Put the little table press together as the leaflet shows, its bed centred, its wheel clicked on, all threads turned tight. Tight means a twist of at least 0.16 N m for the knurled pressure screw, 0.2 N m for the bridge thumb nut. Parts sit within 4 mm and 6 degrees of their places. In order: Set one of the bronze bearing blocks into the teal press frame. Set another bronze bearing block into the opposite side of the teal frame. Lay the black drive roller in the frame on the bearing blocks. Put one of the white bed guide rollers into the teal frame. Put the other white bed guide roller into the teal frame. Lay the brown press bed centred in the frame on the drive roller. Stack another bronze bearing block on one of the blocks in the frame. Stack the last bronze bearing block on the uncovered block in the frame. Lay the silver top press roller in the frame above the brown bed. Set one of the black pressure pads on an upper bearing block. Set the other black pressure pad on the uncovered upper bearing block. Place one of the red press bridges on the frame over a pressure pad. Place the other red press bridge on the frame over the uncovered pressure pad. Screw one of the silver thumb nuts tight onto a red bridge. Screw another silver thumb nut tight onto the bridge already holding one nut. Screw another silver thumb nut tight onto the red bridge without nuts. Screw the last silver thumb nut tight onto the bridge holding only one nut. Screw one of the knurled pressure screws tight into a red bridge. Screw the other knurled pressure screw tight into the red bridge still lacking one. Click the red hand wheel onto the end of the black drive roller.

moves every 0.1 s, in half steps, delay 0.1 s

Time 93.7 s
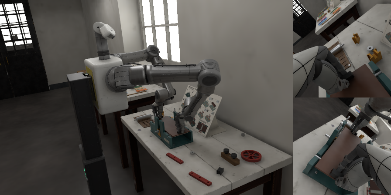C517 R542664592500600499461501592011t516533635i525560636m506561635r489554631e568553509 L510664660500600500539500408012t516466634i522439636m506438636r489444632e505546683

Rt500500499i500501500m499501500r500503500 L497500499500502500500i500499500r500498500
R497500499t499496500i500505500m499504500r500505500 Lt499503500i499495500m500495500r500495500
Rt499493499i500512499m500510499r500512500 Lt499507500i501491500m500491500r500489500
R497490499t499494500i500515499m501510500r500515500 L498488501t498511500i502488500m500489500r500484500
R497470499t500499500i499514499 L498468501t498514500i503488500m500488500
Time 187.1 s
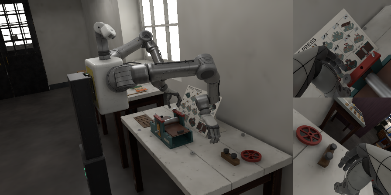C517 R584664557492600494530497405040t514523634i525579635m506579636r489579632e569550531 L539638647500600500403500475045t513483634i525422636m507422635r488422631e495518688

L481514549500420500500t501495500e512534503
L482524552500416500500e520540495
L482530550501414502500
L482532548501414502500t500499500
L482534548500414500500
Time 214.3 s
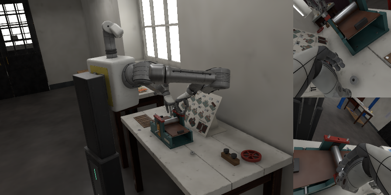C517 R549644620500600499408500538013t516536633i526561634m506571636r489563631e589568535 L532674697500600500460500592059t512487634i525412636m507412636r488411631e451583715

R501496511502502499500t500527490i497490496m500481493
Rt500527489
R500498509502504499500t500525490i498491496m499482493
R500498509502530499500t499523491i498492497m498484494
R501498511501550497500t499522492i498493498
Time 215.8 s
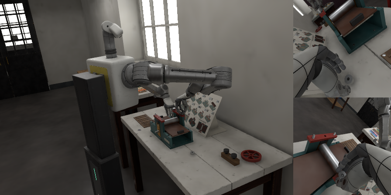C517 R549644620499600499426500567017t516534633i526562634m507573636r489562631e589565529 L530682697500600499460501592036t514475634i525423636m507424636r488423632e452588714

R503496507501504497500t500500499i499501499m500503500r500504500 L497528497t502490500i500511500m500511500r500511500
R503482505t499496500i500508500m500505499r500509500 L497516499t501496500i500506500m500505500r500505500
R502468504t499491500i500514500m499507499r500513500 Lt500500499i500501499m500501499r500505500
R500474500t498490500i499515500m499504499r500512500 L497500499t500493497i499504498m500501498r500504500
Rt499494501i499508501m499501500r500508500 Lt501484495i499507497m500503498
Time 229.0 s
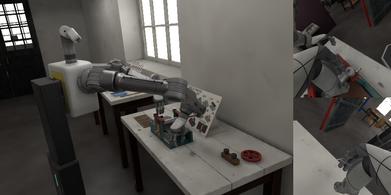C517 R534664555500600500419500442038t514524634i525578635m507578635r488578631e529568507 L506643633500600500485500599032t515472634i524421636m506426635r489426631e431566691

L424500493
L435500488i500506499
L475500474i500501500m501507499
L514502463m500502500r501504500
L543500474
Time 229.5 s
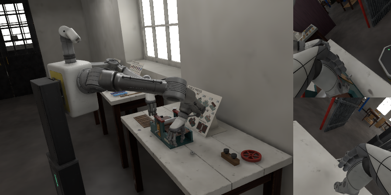C517 R534664555500600500419500442038t514524634i525578635m507578635r488578631e529568508 L496643627501600500486500599029t515472634i525427635m507427635r489426631e428564694

L554500493i500499500m500499500
L555498505r500499500
L552496511r500499500
L522498527t501492499
L488498541t500498499
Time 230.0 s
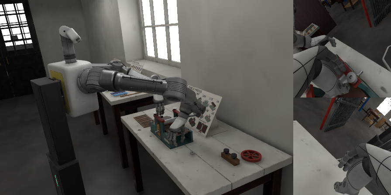C517 R534665555500600500419500442038t514524634i525578635m507578635r488578631e529568508 L509643630500600500486500599030t515472634i525426635m507426635r489426632e434567687

L454498528
L434498506t500501500
L427500494i501505499
L434500486i500506499
L472500473i500501500m500507498
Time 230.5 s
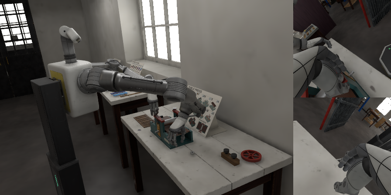C517 R534664555500600500419500442038t514524634i525578635m507578635r488578631e529568507 L495643631501600500486500599030t515472634i525426635m507425635r488422632e425564697

L514502463m500502500r500505499
L543500474r500502500
L555498494
L555496505
L552496511
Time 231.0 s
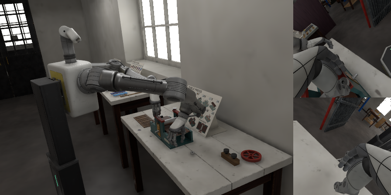C517 R534664555500600500419500442038t514524634i525578635m507578635r488578631e529568508 L506643627500600500485500599035t514478635i525427635m507427635r489426632e433566689

L522498529t501492499
L486498542t500498500
L454498528
L434498504
L426500492m500499500
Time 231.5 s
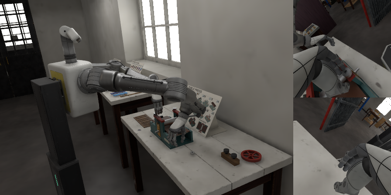C517 R534664555500600500419500442038t514524634i525578635m507578635r488578631e529568507 L502643632501600500485500599034t515472634i525422636m506422637r489426632e428566693

L434500486i500506499m500504499
L472500473i500501500m500506498r500501499
L513502465
L544500475m500501500
L550500494
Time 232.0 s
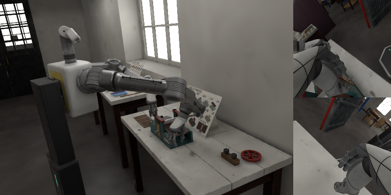C517 R534664555500600500419500442038t514524634i525578635m507578635r488578631e529568508 L499643627500600500486500599029t515472634i525427635m506427635r489426631e430565692

L526498512m500499500
L505496520
L496498515t501494499
Lt500497499
Lt500499500
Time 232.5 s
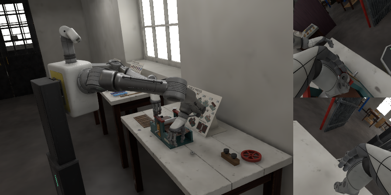C517 R534664555500600500419500442038t514524634i525578635m507578635r488578631e529568508 L503643630500600500486500599028t515471634i525427635m506426635r489426631e430566691

Lt500501500
L487498501
L453498508
L434498509
L465498487
L512498468
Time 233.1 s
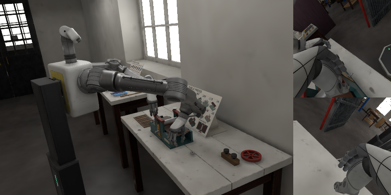C517 R534664555500600500419500442038t514524634i525578635m507578635r488578631e529568507 L495643630501600500485500599030t515472634i525427635m506426635r488423631e426564696

L543500474
L556500492
L555498505
L552496513
L522498529t501492499
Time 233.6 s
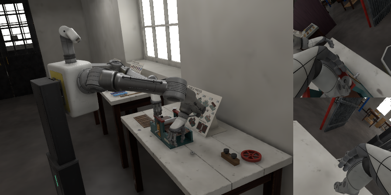C517 R534664555500600500419500442038t514524634i525578635m507578635r488578631e529568508 L507643628500600500485500599033t514476634i525427635m506426635r488426631e434567687

L486498542t500497500
L454496528t500499500
L434498504t500501500
L426500492t500501500
L434500486i500506499m501505499
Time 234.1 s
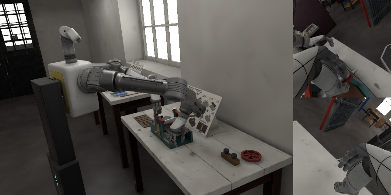C517 R534664555500600500419500442038t514524634i525578635m507578635r488578631e529568507 L500643632501600500485500599033t515472634i525424636m506420636r488426631e426565695

L474500472i500501500m500507499
L514502465m500502500r501504500
L544500475
L554498493m500499500
L555496505
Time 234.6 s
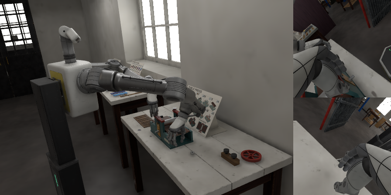C517 R534664555500600500419500442038t514524634i525578635m507578635r488578631e529568508 L501644627500600500486500599032t514475634i525427636m506427635r489426631e431566691

L552496511t501493499
L522498527t501492499r500499500
L488498541t500498500
L454498528
L443498505
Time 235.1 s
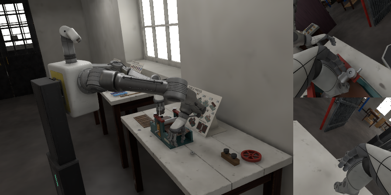C517 R534665555500600500419500442038t514524634i525578635m507578635r488578631e529568507 L507644633500600500485500599030t515471634i525425636m506426635r489426631e431567691

L467500487
L497500479i500506499
L506500484m501504499
Li500501500m500501500
Li500499500
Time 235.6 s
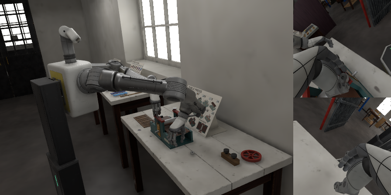C517 R534664555500600500419500442038t514524634i525578635m507578635r488578631e529568508 L503644630500600500486500599029t515472634i525427635m507426635r489425631e430566691

hold
Lt500498500i500503500m500502500r500502500
L497498499500502500500t501495500i500505500m500505500r500505500
L499498498500504500500i500505500m500505500r500505500
L498498501500510500500t500501500i500506500m500505500r500505500
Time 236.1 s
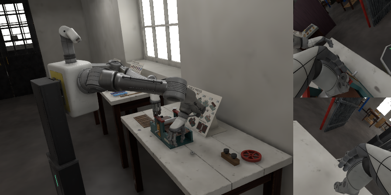C517 R534664555500600500419500442038t514524634i525578635m507578635r488578631e529568508 L503644630500600500487500599024t515470634i525430636m506430635r489429631e431567691

L497498499500518500500t500499500i500501500m500500499r500506500
L497498499500530500500t501485496i499507498m500503499
L496498500500544500500t504468488i498515494m500507497r500504500
L497498499502564499500t506457479i497523489m500512495
L497498499502582499500t505459480
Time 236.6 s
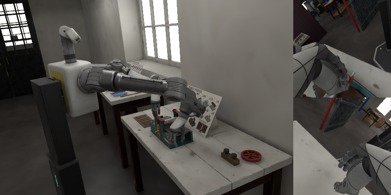C517 R534664555500600500419500442038t514524634i525578635m507578635r488578631e529568508 L503644630500600500515500599018t516467634i525433635m506432635r489436632e437568684

L497496497500596500500t505459480i496525489m499513495r500501500
L497496497503604501500t505460481
L497496497503608501500t504461481
L497496497503608501500t504462482i504527489m501511495
L497496497503608501500t503463483m502509496
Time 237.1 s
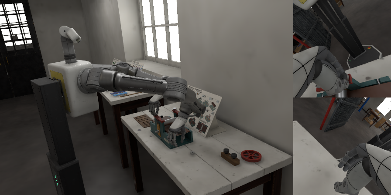C517 R534664555500600500419500442038t514524634i525578635m507578635r488578631e529568508 L503644630501600499589500546017t516466634i517432635m504434634r489437631e452567659

L497496497502608499500t503464483i504526489
L496496500504608498500t502466485i502525490
L495498503504608500500t501468486i502523492m500508496e514468465
L495496504503608501500t501469487i501525491
L497496503502606499500t500470488i497521492m501507497e503458501
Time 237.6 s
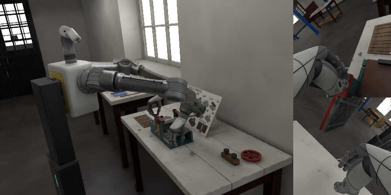C517 R534664555500600500419500442038t514524634i525578635m507578635r488578631e529568508 L503644629500600500587500450016t516465633i526431636m505435634r489437631e457557649

L500496509502594499500t499474489i497520492m501504498
L502496510502574499500t499476491i498519494m501501500
L507496510502542499500t498478492i498518494m501498500e498484505
Lt498479493i497519494e499502503
L508498507499502498500t498480492i497521492
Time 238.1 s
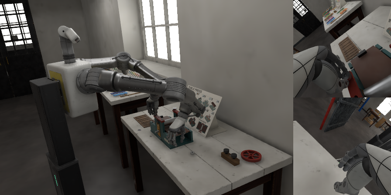C517 R534664555500600500419500442038t514524634i525578635m507578635r488578631e529569508 L502644629499600500539501408015t516465633i526429636m506438633r489437631e456550651

Lt498479493i498520493
Lt498477491i498521492
L505496506501506497500t499471489i497524491m500502500
L507498506501530497500t499471488i496523491
L506498504501548497500t499470488m500503499
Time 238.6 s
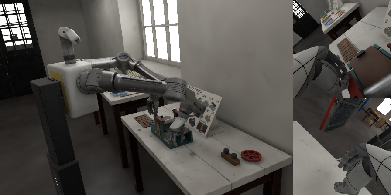C517 R534664555500600500419500442038t514524634i525578635m507578635r488578631e529569508 L502644629499600500528501404015t516465633i526431636m506438633r489437631e456549652

L506496504501534497500t499470488i496525491r500501500
L507496506499512498500t503470487i497522492m500504498r500502500
Lt503471488m500503499
Lt503473489i497521493
Rt500498500i500502500m500503500r500502500 Lt502481494i499515496m501502500
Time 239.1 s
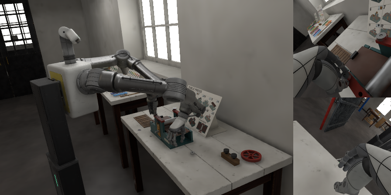C517 R534664555500600500419500442038t514524634i525578635m507578635r488578631e529569508 L502644629499600500513501401013t516464633i525430636m505439633r489439631e456546653

Rt499494500i500505500m500506500r500506500 L506498504500504496500t500494499i500504499m501500500
Rt499491500i500509500m500509500r500509500 L506498504501508497500t500501500i501500500m500499500r500499500
Rt499492500i500508500m500508500r500508500 L509498505499508498500i500499500r500498500
R501498502500498500500 L508498503499508498500m500498500
R505498502500486500500 L506496504499506498500t500500499i499499499m501497500r500498500
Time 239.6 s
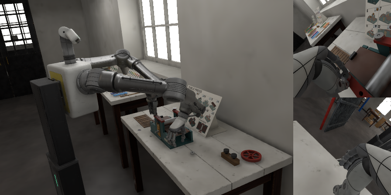C517 R534664555500600500419500441057t513515634i525587635m507588636r488588631e529569508 L502644629499600501507501400016t516466634i526428637m505439633r489437631e456545653

R512500503500470500500t500499500 L506492504499504498500t500503499i499497499m501494500r500496500
R520508506500450500500 L504472505t499507500i499494499m501487501r500491500
R528516507499434498500 L493456514t498510501i500493500m502481502r500487500
R528520509499428498500 L453470537t499507501i500496500m501487502r500488500
R528518509499426498500 L416488561499498498500i500499500m501495501r500493500
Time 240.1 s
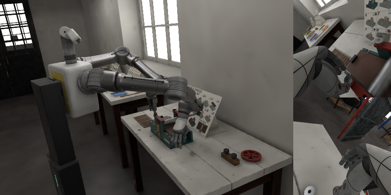C517 R541668556500600501456500410058t513514634i525588635m507588636r488588631e531568516 L500638633500600501505501400038t514475634i525421636m506421635r489424631e453538659

R528516509499424498500e505492540 L398500574499496498500i500501500m500501501
R528516509499424498500 L395506577500496500500
R529516506499426498500 L395512577501496502500
R527516505499430498500 L397512577501494502500
R520516506499446498500 L397510577
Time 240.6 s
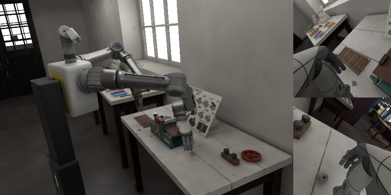C517 R549673558500600500524500403058t513514634i525588635m507588636r488588631e532566522 L472640654501600500508500400038t514476634i525422636m506422636r489422631e440532680

R511514504500464500500 L395510577501496502500
R503506503500482500500 L395508577501494502500
L395506577
R497498499 L397506577501496502500
L402508574501496502500
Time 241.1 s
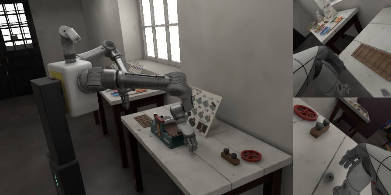C517 R551675559499600500540500408058t513514634i525588635m507588636r488588631e532566523 L444642675501600500511500401038t514476634i525422636m506422636r489422631e421529698

L413514565500496500500
L428522553e443504535
L451530536501498502500e472514520
L473530519
L490520507
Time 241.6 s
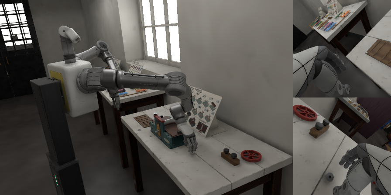C517 R551675559500600500540500408058t513514634i525588635m507588636r488588631e532566522 L428649688501600500513500401038t514476634i525422636m506422636r489422631e408531707

hold
L497498499
hold
hold
hold
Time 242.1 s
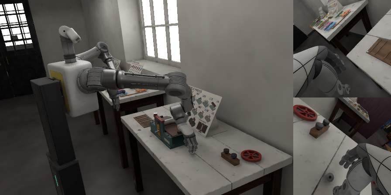C517 R551675559500600500540500408058t513514634i525588635m507588636r488588631e532566522 L428650688500600500513500401038t514476634i525422636m506422636r489422631e408532707

L499500498
hold
hold
R498500501t500501500m500499500
R503510503t501504500i500496500m500496500r500496500
R511522506501500497500t501507500i500493500m500492500r500493500
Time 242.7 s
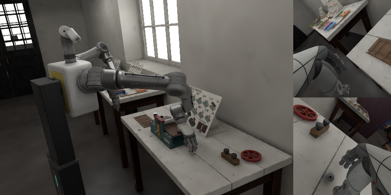C517 R552676559500600500540500408056t513515634i525587635m507587636r488588631e532567523 L428650688500600500513500401038t514476634i525422636m506422636r489422631e408532707

R513530505t502510500i500490500m500490500r500490500
R509532505t502511500i500489500m500489500r500489500
R503530503t502510500i500489500m500489500r500489500
R500526500t502510500i500489500m500489500r500489500
R497514499t502509500i500493500m500494500r500495500
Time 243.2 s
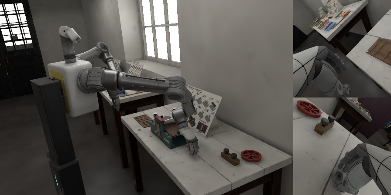C517 R554685560500600500540500408025t515530634i525571635m507570636r488571631e531573527 L428650688500600500513500401038t514476634i525422636m506422636r489422631e408532707

R497502499t501503500i500496500m500494500r500495500
Rm500498499r500495500
Rt500509497i499494498m500496498r500494500
Rt501517494i498491497m500495497
Rt501516495
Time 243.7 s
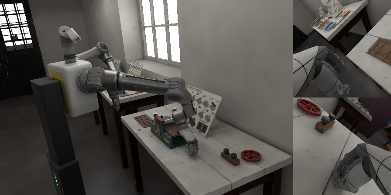C517 R554686560501600500540500408019t516532634i525568635m507567635r489563631e531574527 L428650688500600500513500401038t514476634i525422636m506422636r489422631e408532707

Rt501516495i499490497m500494498r500498500
Rt501516495i499490497m500493498
R498494501t501517495
R496474502t501517495i498490497
R490452507500496500500t501517495i498489497
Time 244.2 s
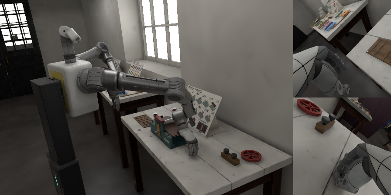C517 R554684561501600500540500408018t516533634i525567635m507567636r489561631e531572526 L428650688500600500513500401038t514476634i525422636m506422636r489422631e408532707

R468434526500482500500t501518494
R444424546500466500500t501518494
R431422561500456500500t501518494
R426424568498452501500t501518495m499492497
R425424572498450501500t501517495
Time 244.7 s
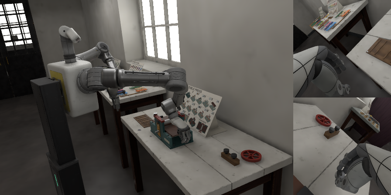C517 R540664573501600500566500425018t516534634i525568636m507567636r489561631e533559529 L428650688500600500513500401038t514476634i525422636m506422636r489422631e408532707

R428424573498448501500t501517495
R431424574498448501500t501517494i498489496
R435424574500450500500t501518494e497450554
R438428571501454502500t501518494
R443432568499458503500t501518494
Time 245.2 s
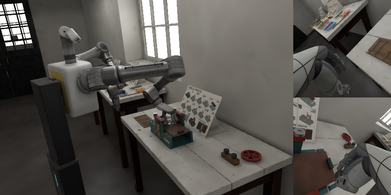C517 R522644593501600500593499464017t516533634i525567635m506567636r489561631e533546541 L428650688500600500513500401038t514476634i525422636m506422636r489422631e408532707

R452444562500462500500t500517494
R460460552500470500500t500517494
R472490535500480500500t500517494
R486516517501490502500t500518495
R494518505t500518495
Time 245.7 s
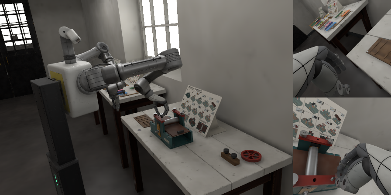C517 R513638606501600500599499488017t516533633i525567635m506567636r489561631e531542551 L428650688500600500513500401038t514476634i525422636m506422636r489422631e408532707

Rt500517495
R499498498t500518494 L499498498
Rt500518494m501493497
Rt500518494
Rt500518494
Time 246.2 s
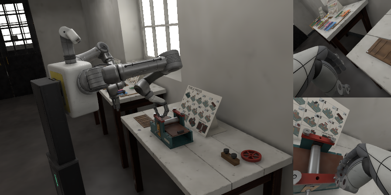C517 R513638606500600500599500488017t516533634i525567635m507567636r489561631e531542551 L428650688500600500513500401038t514476634i525422636m506422636r489422631e408532707

R501500497t500518494
Rt500518494
Rt500518495
Rt499518495
Rt499518495
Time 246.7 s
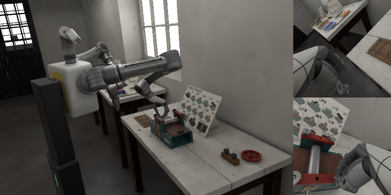C517 R513639606500600500599500488018t516533634i525567635m507567636r489561631e531542551 L428650688500600500513500401038t514476634i525422636m506422636r489422631e408532707

Rt499518494
R499500498499500498500t499518494
R497504499t499518494
R497508499499500498500t499518494
R497508499t499518494
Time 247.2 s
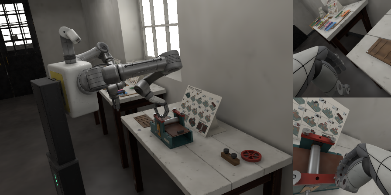C517 R514640606501600500599499488018t516533634i525567635m507567636r489561631e531543552 L428650688500600500513500401038t514476634i525422636m506422636r489422631e408532707

R497508499t499518494
R499510498t499518494
R499510498t499518494
R497506499t499518494
R497502499500510500500t499518494
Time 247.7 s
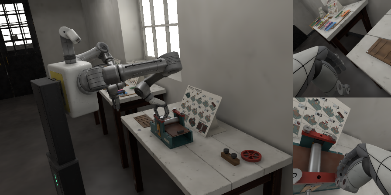C517 R514643606501600499599499488018t516533634i525567635m507567636r489561631e531545553 L428650688500600500513500401038t514476634i525422636m506422636r489422631e408532707

R499500498500526500500t499517494
R499500498500548500500t499518494
R499500498500572500500t499518494
R499500498500582500500t499518494
R499500498500578500500t499518494e490518531
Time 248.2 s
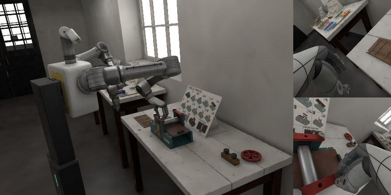C517 R514643606501600499580499441018t516533634i525567635m507567635r489561631e530552558 L428650688500600500513500401038t514476634i525422636m506422636r489422631e408532707

R497500499502558499500t499518494e492500526
R497498499502528499500t499518495
Rt499517495
Rt499517495
Rt499518494
R499500498t499509498i499495499m500496499
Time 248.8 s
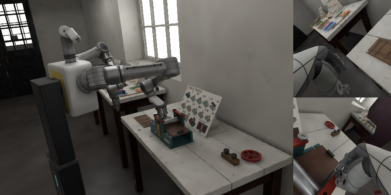C517 R514643606501600499562499421018t516533634i525567635m507567635r489561631e529552561 L428650688500600500513500401038t514476634i525422636m506422636r489422631e408532707

Rt500500501i500499500m500499500
R485498496500502500500t500499500i500501500m500501500r500501500
R464498493500500500500e496496515
R465498481501498502500t500499499i499499499m500501499r500502500e497482512
R492498464t500498500i499496499m500502500r500502500e505478487
R522496472t499496500i499499499m500505500r500505500e508486474
